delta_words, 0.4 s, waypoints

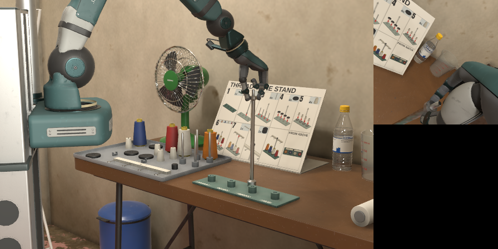R 191 212 1559, 0 100 0, 93 0 36, 9, tips 15 30 125, 15 65 126, 7 44 75. Base. Camera 1233, 0 19 98, 100 0 0

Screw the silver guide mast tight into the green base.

R right 0 tipaway 0 close 9t502517494i503483494m500500495 B500500500
